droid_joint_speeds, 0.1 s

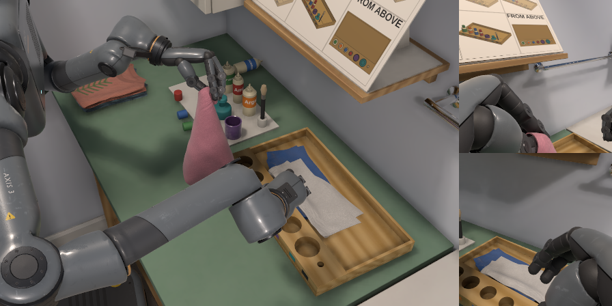R joints 2 72 -14 111 104 -39 -7, 525 -274 204, -4 53 -85, 92 36 18, 50, tips 17 13 124, 27 80 124, 6 80 125, -16 80 121. L joints -1 13 -45 133 -10 -53 52, 464 -61 313, 30 -63 -71, -90 6 -43, 0, tips 13 -44 122, 24 -49 124, 6 -53 126, -13 -48 121. Torso joints 743. Camera 261 -930 991, 19 70 -69, 96 -27 -1

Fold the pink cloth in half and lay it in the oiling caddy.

[0.00, 0.00, 0.00, 0.00, 0.00, 0.00, 0.00, 0.47, 0.000, 0.000, 0.000, 0.000, 0.000, 0.000, 0.000, 0.000, 0.000, 0.000, 0.000, 0.000, 0.00, 0.00, 0.00, 0.00, 0.00, 0.00, 0.00, 1.00, 0.000, 0.000, 0.000, 0.000, 0.000, 0.000, 0.000, 0.000, 0.000, 0.000, 0.000, 0.000, 0.000]
